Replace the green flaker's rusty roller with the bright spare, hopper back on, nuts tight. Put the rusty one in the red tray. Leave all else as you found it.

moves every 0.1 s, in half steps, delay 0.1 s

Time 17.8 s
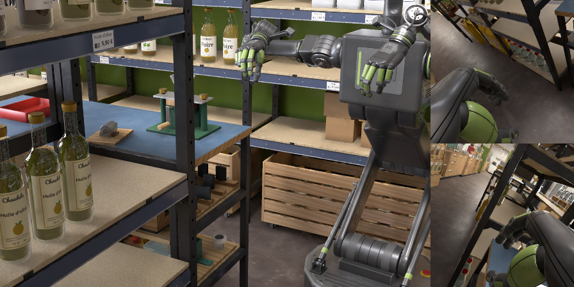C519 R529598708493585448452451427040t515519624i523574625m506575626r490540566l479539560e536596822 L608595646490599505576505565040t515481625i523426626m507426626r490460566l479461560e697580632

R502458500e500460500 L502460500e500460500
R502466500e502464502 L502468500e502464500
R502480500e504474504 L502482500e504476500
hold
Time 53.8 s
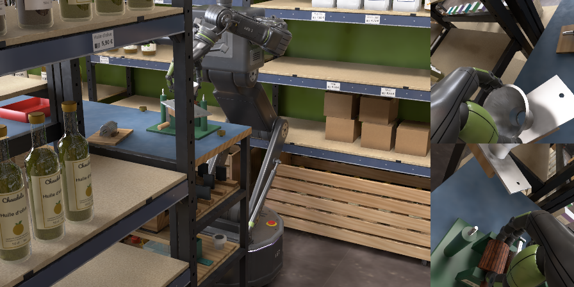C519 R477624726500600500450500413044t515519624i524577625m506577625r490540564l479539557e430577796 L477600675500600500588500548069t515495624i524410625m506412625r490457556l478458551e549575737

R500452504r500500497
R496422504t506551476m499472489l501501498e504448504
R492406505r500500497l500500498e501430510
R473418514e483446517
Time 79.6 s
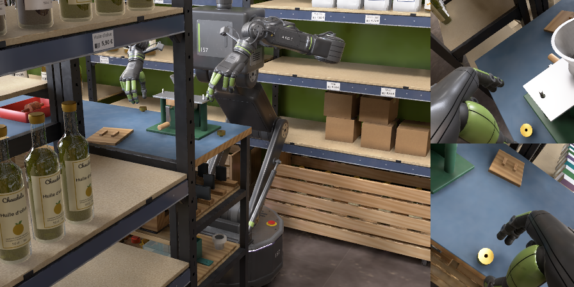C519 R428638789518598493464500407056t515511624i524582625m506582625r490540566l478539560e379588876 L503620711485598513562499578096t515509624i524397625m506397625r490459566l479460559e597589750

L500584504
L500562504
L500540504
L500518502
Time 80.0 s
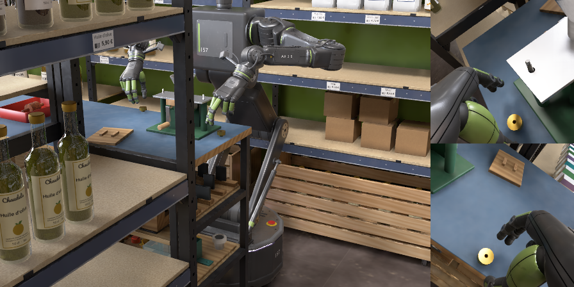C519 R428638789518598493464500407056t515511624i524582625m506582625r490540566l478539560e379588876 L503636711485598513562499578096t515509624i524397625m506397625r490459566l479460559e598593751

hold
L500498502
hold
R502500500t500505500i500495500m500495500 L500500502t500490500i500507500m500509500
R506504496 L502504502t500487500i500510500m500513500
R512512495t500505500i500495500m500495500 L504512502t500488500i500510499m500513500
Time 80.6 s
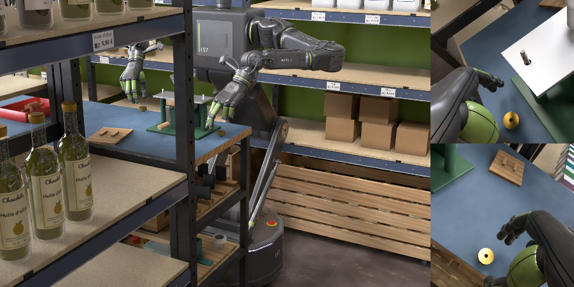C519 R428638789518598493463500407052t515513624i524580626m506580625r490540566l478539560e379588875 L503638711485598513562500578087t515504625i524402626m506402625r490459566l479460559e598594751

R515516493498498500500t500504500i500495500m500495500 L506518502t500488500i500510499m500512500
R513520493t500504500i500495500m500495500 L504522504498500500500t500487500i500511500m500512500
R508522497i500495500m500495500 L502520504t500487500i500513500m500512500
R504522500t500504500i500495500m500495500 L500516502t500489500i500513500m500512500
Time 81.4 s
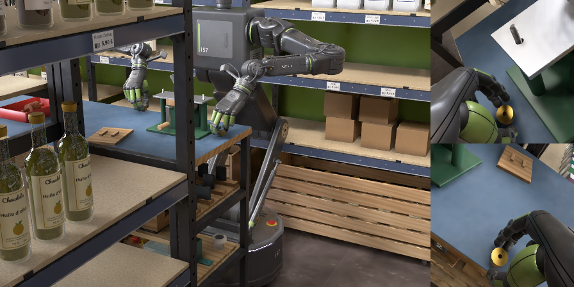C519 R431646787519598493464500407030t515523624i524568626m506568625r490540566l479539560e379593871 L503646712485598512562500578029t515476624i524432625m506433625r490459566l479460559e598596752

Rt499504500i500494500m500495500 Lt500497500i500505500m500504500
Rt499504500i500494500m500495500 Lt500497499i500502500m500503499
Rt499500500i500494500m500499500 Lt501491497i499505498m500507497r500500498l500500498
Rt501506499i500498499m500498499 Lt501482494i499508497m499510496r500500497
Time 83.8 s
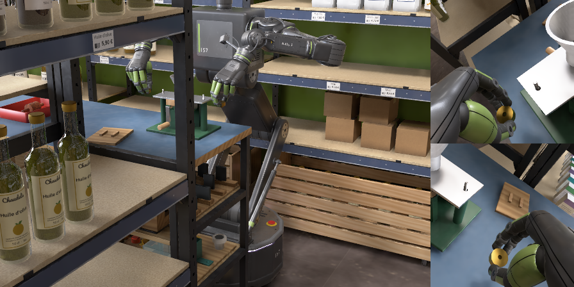C519 R439622763519598493464500407020t515528624i524562625m506562625r490543556l478542550e383583843 L503619712485598512562500579019t515471624i524438625m507437625r490457556l478458551e597588750

R538446422 L467462520
R549464427e550474421 L456478525
R548480443e545480437 L458490523
R539492463 L467496520
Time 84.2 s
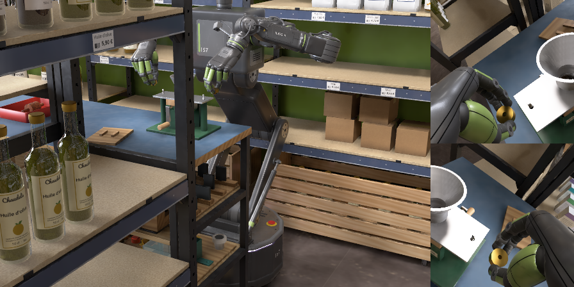C519 R449610744519598493465500406020t515528624i524562625m506562625r490543556l478542550e395575823 L495610715485598512562500578019t515471624i524439625m506437625r490457556l478458551e589585745

R523500484 L479496513
hold
hold
hold
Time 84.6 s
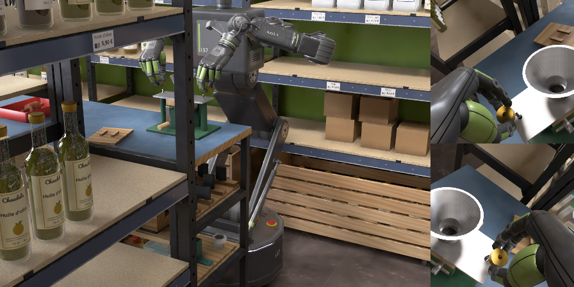C519 R453610740519598493464500407020t515528624i524562625m506562625r490543556l478542550e397575820 L492610717485598512562500578019t515471624i524439625m506437625r490457556l478458551e587585744

hold
hold
hold
R498498504 L500498504
R496498504
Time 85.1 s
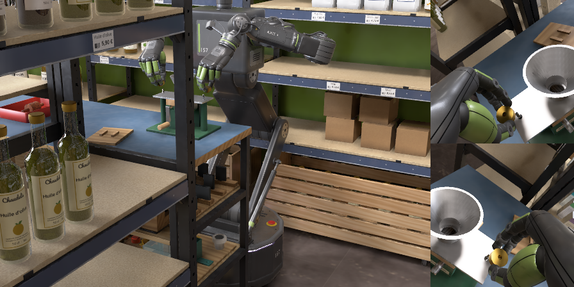C519 R453610740519598493464500407020t515528624i524562625m506562625r490543556l478542550e397575820 L492610717485598512562500578019t515471624i524439625m506437625r490457556l478458551e587585744

hold
hold
Rt502519495i497489496m500491497
R502498500 L496498504
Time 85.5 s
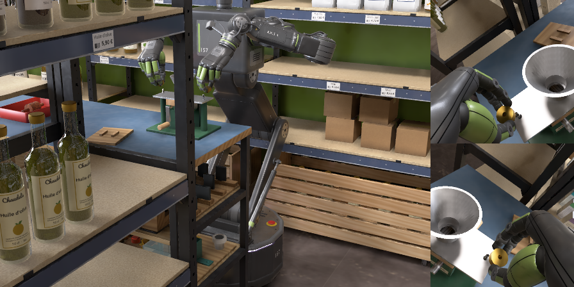C519 R452610740519598493464500407020t515528624i524562625m506562625r490543556l478542550e397575820 L492610717485598512562500578019t515471624i524439625m506437625r490457556l478458551e587585744

R506500498 L492500505
R508500497 L489500507
R508500495 L489500507
R508500495 L489500507
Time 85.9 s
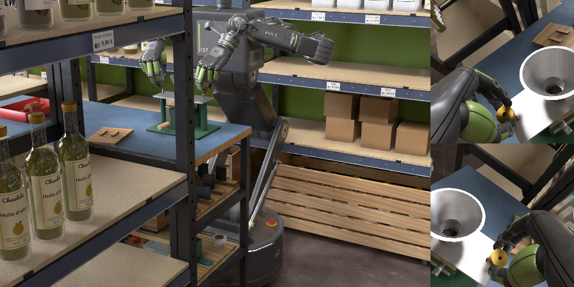C519 R454611739519598493464500407020t515527624i523562625m506562625r490543556l478542550e398575818 L490611718485598512562500578019t515471624i524439625m506437625r490457556l478458551e586586744

R506502496 L492502505
R504504498 L494504506
R502508502 L498506504
R500508504 L500508504
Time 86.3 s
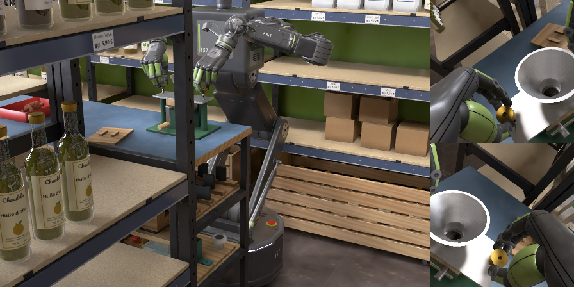C519 R455612738519598493464500407020t515527624i523562625m506562625r490543556l478542550e399576817 L489612718485598512562500578019t515471624i524439625m506437625r490457556l478458551e585586743

R500508504 L500508502
R500508502 L500508504
R500510502 L500510502
R500510504 L500510502
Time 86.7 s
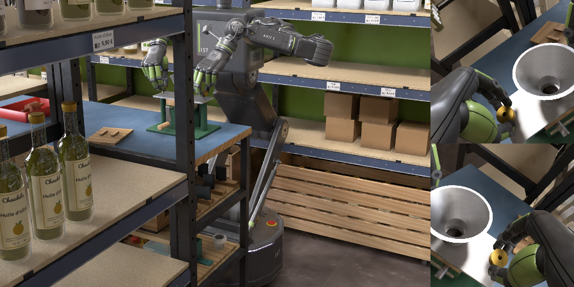C519 R455614738519598493464500407020t515527624i523562625m506562625r490543556l478542550e399577817 L489614718485598512562500578019t515471624i524439625m506437625r490457556l478458551e585587744

R500506504 L500506502
hold
R500500504
Rt501519494
hold
R505500492t500510497i500494498m500495498 L503500492t500490498i499503499m500505498
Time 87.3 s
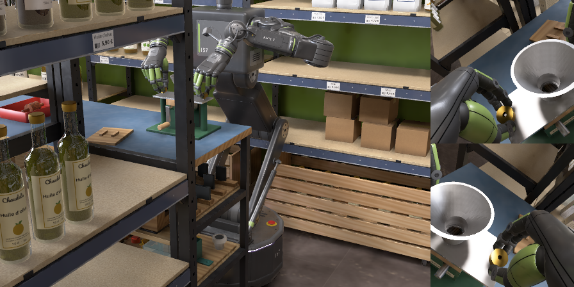C519 R455615738519598493464500407020t515527624i523562625m506562625r490543556l478542550e399578817 L489615718485598512562500578019t515472624i524439625m506437625r490457556l478458551e586588744

R512500473500502500500t501500500i500499500m500499500 L508502474502498500500t499500500i500501500m500501500
R511500459t501499500i500503500m500503500 L505504460t500502500i500498500m500497500
R497502452500502500500t501499500i500508501m500506501 L495504452t498501499i500495500m500494500
R477500462t500500499 L477504462t499497499m500494500
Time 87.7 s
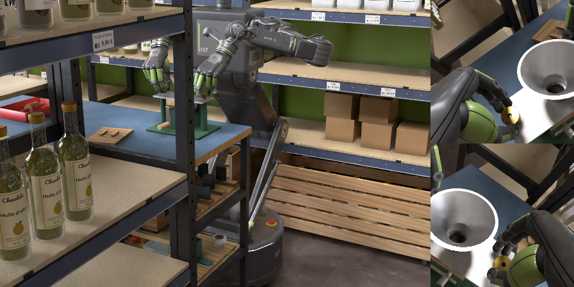C519 R457616733519598493464500407026t516521625i523562625m506563625r490543556l478542550e404579813 L490616714485598513561499579028t516481625i524439625m506437625r490457556l478458551e584588743

R459498483 L461500483
R453498509t497503499e478496523 L457496509e467492488
R460496531 L464494532
R477498544t490497501 L479494545t506500500
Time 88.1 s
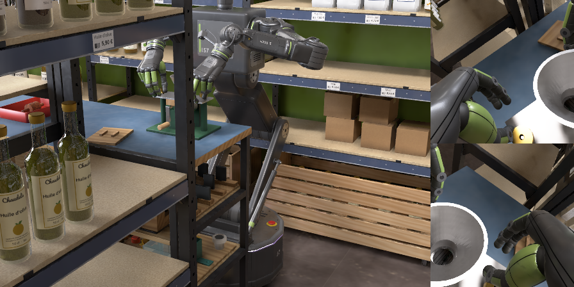C519 R451616729519598493463500407024t523528623i523567625m506567626r490543556l478542550e400578816 L484617709485598513561499579026t510474623i524434625m506432625r490457556l478458551e578587741

R501500548t489491502 L500496552t507505501
R525500538t493488502 L523498540t506510502
R541496517t497491501 L541500519t502510501
R541498493t502500500i500502500m500502500r500498504l500498504 L540500495t500507501
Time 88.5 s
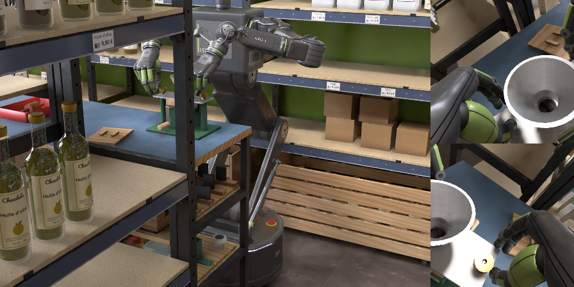C519 R451616737519598492463500407030t511522624i523567625m506567626r490543556l478542550e399578818 L484616718485598512561500579027t518475624i524434625m506432625r490457556l478458551e583588743

R528500474t504503500r500499503l500499503 L530500476t497502500i500498500r500500501l500500501
R510500467t504505500i501502500r500498507l501498506 L510500467t497498500
R490498465t503506500 L492498465t496496500
R474498474t502508499r500499504l501499504 L476498474t497493499
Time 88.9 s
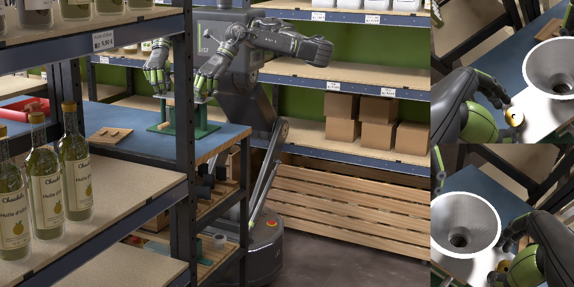C519 R457616732518598493463501407035t515519625i523569625m506569626r490541561l478540555e404578813 L490617713484598513561499579035t516483624i524433625m506432625r490457556l478458552e584588743

R459498489t499507499 L461496489t499492499
R457498509t498505499r500499501 L457496509t502492499
R462498527t495502500e474498526 L466496530t504495500
R481500541t493498500r500500501e474496528 L481496543t506498500
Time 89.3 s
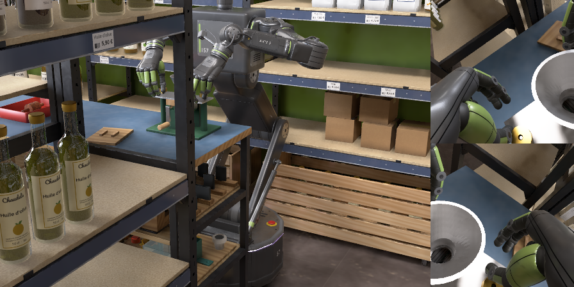C519 R451616729519598493463500407024t520530623i524569625m506569626r490540564l479539558e400579816 L484617710485598513561499579025t510473623i524432625m506432625r490457557l478458552e578588741

R503498544t493494501 L501498548t507503501
R525500538t495492501 L523500540t505508502
R541496519t499492501 L539500521t502510502
R540498497t501494501 L540502499t498511502
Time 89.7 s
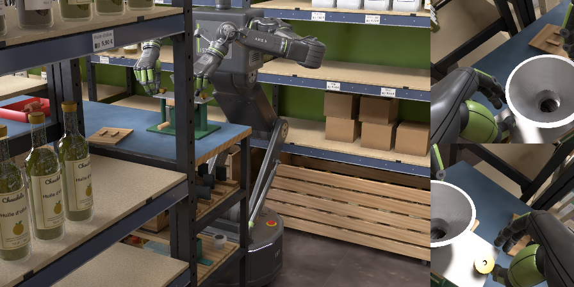C519 R451616737519598492463500407027t510527624i524569625m506569626r490541565l479539558e399578818 L484616718484598513562500579022t520469623i524432625m506432625r490457557l478458552e582588742

R532498476t504497501 L534502478t495510501
R515500465 L518500465t493506501
R493500463t504503500 L497500462t493500500
R474500472t502505499 L476498472t495496500e473492488
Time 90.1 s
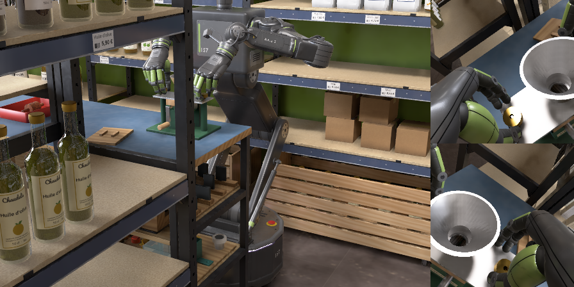C519 R457616732518598493463500407036t514519625i524569625m506569626r490541565l479539558e404578813 L490617713484598513561500579035t516483625i524432625m506432625r490457557l478458552e584588743

R459498489t500507499 L461496489t498495499e465492485
R455498509t497508499 L459494509t501495499
R460498529t493505499 L466496530t504494499
R479500543t491500500e472498530 L479496543t508495500
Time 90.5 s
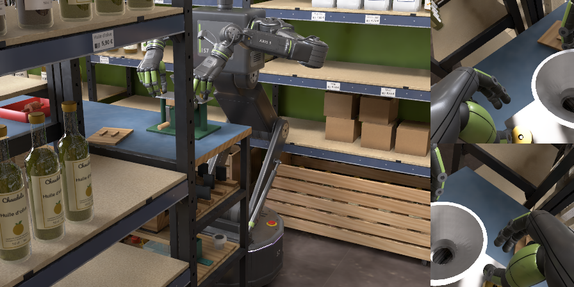C519 R451616729519598493463500407024t521530624i524569625m506569626r490541565l479539558e400579816 L484617710485598513561499579030t506477623i524432625m506432625r490457557l478458552e579587741

R501500548t492495501e485496517 L498498552t512501501
R523500540t494492501e496496506 L521502544t511508503
R541500521t498491501 L540502523t506511503
R542496497t500493501 L544500497t501510502
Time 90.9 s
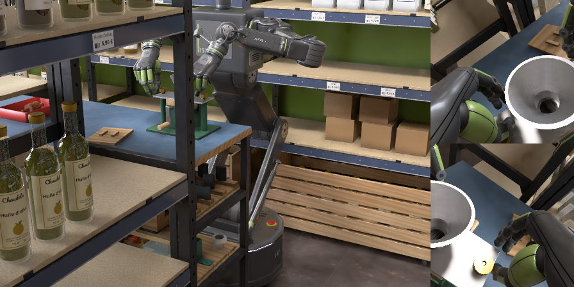C519 R451617737519598493463500407027t511527624i524569625m506569626r490541565l479539558e399578818 L484617718485598513562500579024t519472623i524432625m506432625r490457557l478458552e582588742

R532496476t503496501 L534500476t499506501
R513500465t504499501 L515502465t497503500
R493500463t504502500 L495500464t496499500
R472498472t503506500 L474498474t496495499
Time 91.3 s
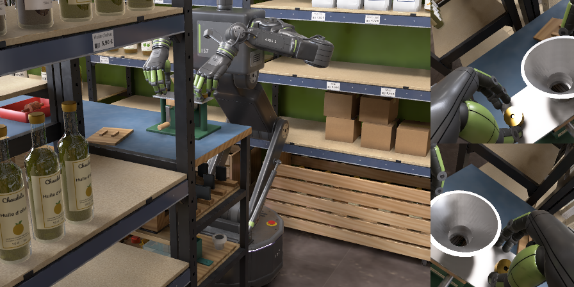C519 R457616732518598493463500407036t514518625i524569625m506569626r490541565l479539558e404578813 L490617712484598513561499579037t519484625i524432625m506432625r490457557l478458552e584588743

R459498489t501507499 L461496489t497492499
R455498509t497509499 L457498509t500490499
R458500529t493507499 L462498529t504490499
R477502542t490501500 L477496544t508493500
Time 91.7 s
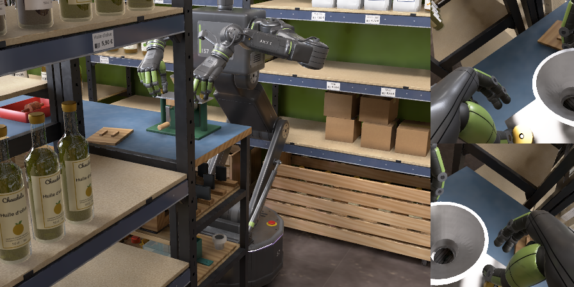C519 R451616729519598493463500407025t522529624i524569625m506569626r490541565l479539558e400579816 L484617709485598513561499579029t507476623i524432625m506432625r490457557l478458552e578588741

R501502548t491495500 L498498552t510500501
R525500542t494492501 L525500546t509506502e533496512
R544498529t497491501 L546502531t505508502
R541498515t500493501 L543500515t501509501
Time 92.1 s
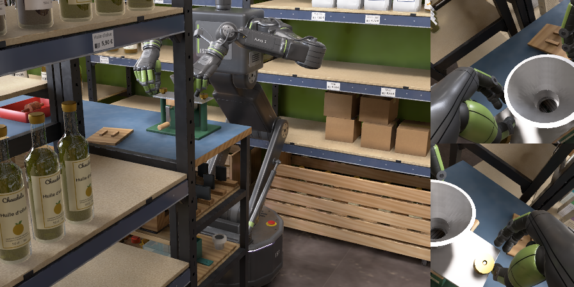C519 R450616737519598493463500407025t512529623i524569625m506569626r490541565l479539558e398579819 L483617717485598513562500579021t519468623i524432625m506432625r490457557l478458552e581588742

R522502506t503497501 L522502506t498505500
Rt504500501r500500501l500500501 Lt496502500r500501502l501502502
Rt503502500m501500499 Lt496500500
Rt502502500 Li500499500m500499500r500500503l501501503
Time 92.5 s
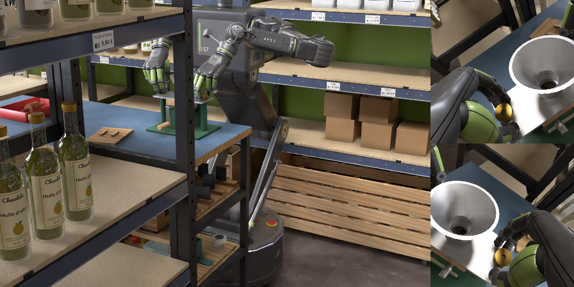C519 R456616738518598493463500407031t514523625i524569625m506569626r490541565l479539559e400578817 L489617719484598513561499579029t517476624i524432625m506432625r490458558l478460553e586588744

Lr500500504l500501504
Lr500500504
R504498502 Lr500500503l501501504
Lr500500502l501500502
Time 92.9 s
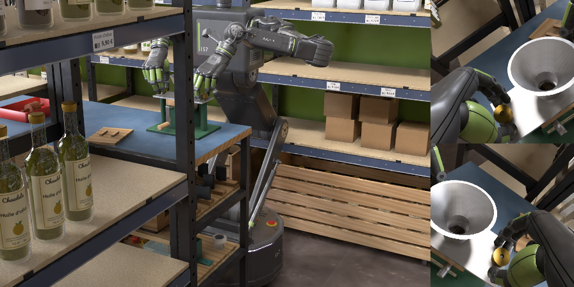C519 R456616738518598493463500407029t515525625i524569625m507569625r490541565l478539559e400578817 L489617719484598513561500579030t516476624i524431625m506431625r490458562l478461557e586588744

Lr500500502l501500502
Lt499499501m500500501
Lr500501501l500500501
R498496504 Lr500501501
R496494506 L502494502498500500500
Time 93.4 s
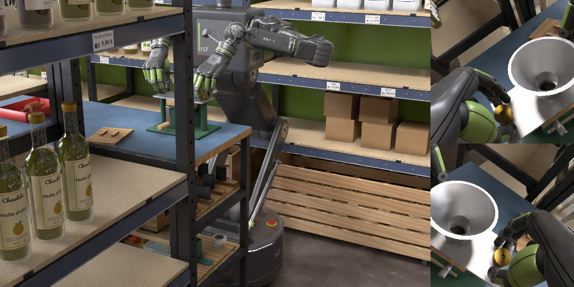C519 R456616738518598493463500407029t515525625i524569625m507569625r490541565l478539559e400578817 L489617719484598513561499579029t515475625i524431625m506431626r490459565l479461559e586588744

R494492502498498500500 L504492496r500501501
R501496482 L505496480
R509500463 L505500464
R503502456 L495502460
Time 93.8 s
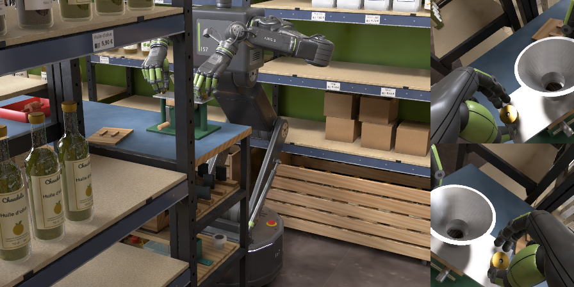C519 R457616735519598493464500407034t514521625i524569625m507569625r490541565l478539559e402578815 L490616715485598512561500579032t515478625i524431625m506431626r490460566l479461560e586588744

R485500461 L482500465
R465500478t500506499 L467498480t501494499
R454498497t498508499 L456498497t503494499
R457498519t494506498 L461498519t503496499
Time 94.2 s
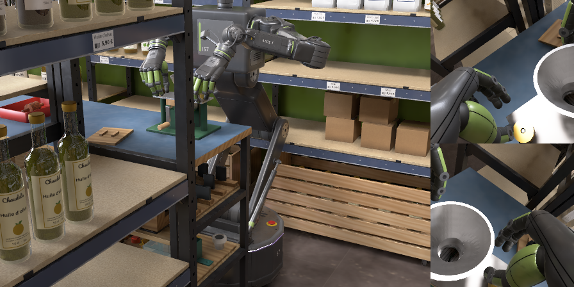C519 R453616728519598492464500407027t521527624i524569625m507569625r490541565l478539559e402579814 L485617709485598512561500579029t512475624i524431625m506431626r490460566l479461560e580588741

R469500536500500500500t492501499 L473496538t505497499
R493500544t493497500e480494523 L495496548t505501500
R515498541t496495501e491496513 L515498545t504505501e524498508
R532496526t500496501e504498494 L536500533500500500500t501507502e537492513
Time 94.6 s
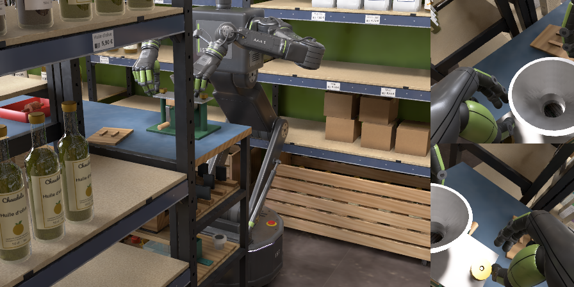C519 R449616736519598492464500407026t512528623i524569625m507569625r490541565l478539559e398579819 L482617717485598512562500579023t519469623i524431625m506431626r490460566l479461560e580589741

R540496505t502497501e515494483 L545498517t499507501
R537502485t504497501e526498472 L537500493t497506501
R524500470t505500501 L522496475
R505498462t506503500 L525496486t498500500
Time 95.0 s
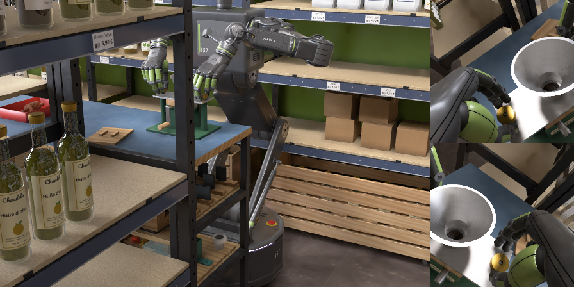C519 R457616734519598493464500407035t513519625i524569625m507569625r490541565l478539559e402578815 L490616716484598512561500579032t517478625i524431625m506431626r490460566l479461560e586588744

R482498465t505506499 L531496508t498497500
R467498480t502508499 L520496523
R458498497t499509499 L498496532
R457498517t495507499 L474498534
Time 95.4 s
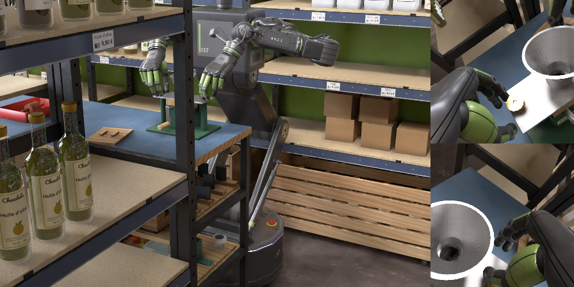C519 R453616729519598493464500407028t522526624i524569625m507569625r490541565l478539559e402579814 L495616718484598512561501579032t515475625i524425626m506431626r490460566l479461560e591587746

R468500534t492503499 L455498535i500507500
R489500543t491498500 L450498523i500510499
R511500543t493493501 L454498505i500507499m501504499
R530500528t496490502 L477498484i500501500
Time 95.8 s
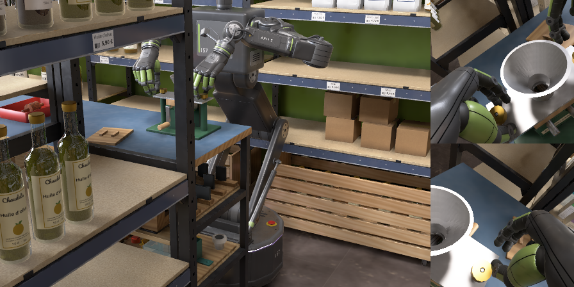C519 R449616736519598492463500407021t513534622i524569625m507569625r490541565l478539559e398579819 L485616721485598512562500579028t515475625i524433625m506430626r490460566l479461560e582588742

R542500507t499489502 L504498474i500498500
R539500485t502492502e526492472 L526498472
R528498470t505496501 L540498475
R507498464t507501501 L547498487
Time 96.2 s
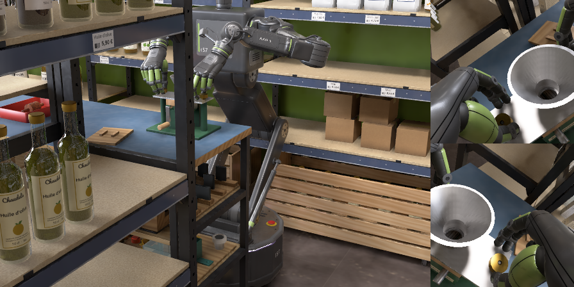C519 R456616734519598493464500407037t510517625i524569625m507569625r490541565l478539559e402578815 L488616717485598512562500579033t519479625i524431625m507432625r490460566l479461560e585588744

R487500463t507506500 L546500505t494495499
R468500476t504509499 L523500522t498497499
R456500495t500512498 L496498530t500499500
R455498517t496511498 L472496534t501500500
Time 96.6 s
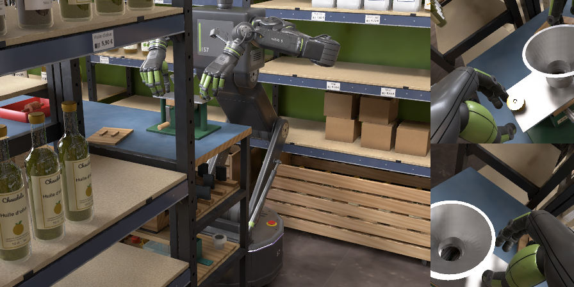C519 R453616729519598493464500407031t523523625i524569625m507569625r490541565l478539559e402579814 L495616718484598512561501579030t514475624i523427626m507432625r490460566l479461560e591587746

R465500536t492506499 L455498537i500505500
R487500545t490500500 L448498524i500509499
R511502545t490494502 L453498507i500507499m500503499
R536498535t494490502 L477496486i500501500
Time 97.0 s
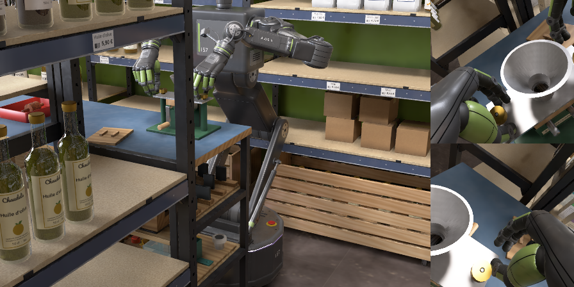C519 R449616736519598492463500407021t513533623i524569625m507569625r490541565l478539559e397579819 L485616721485598512562500579028t515475624i523433625m507431625r490460566l479461560e582588742

R545498521t498491502e511494487 L504498474i500499500e496492498
R525496522t501493501e500492500 L526498472i500498500
R494496528t503496501e485492519 L540498475
R471496512t504500500e482500521 L547498489
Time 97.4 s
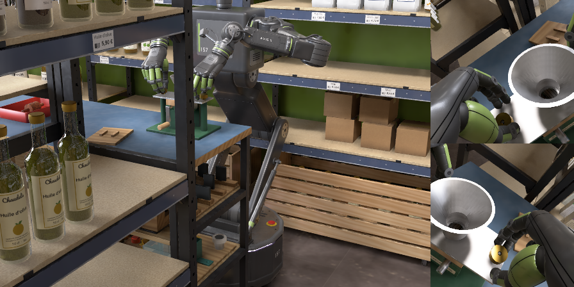C519 R455616740519598492464499407032t511524624i524572626m507570625r490541565l479539559e398578818 L487616717484598512562500579032t520479625i524432625m506432625r490460566l479461560e583587743

R469498492i499495499 L540498507t494494499
R495496488i499493499 L505496518t498497499
R528500494i499498500 L472498522t500499500
R528500498 L471498516
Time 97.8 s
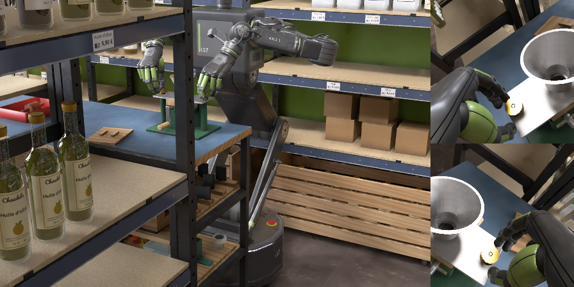C519 R454616739519598493464500407029t515524624i524568625m507569625r490541565l478539559e398578819 L491616718484598512561500579029t514474624i524430625m506432625r490460566l479461560e588587745

Ri500501500 L487498507
R500496504 L498498504t500501500
hold
hold
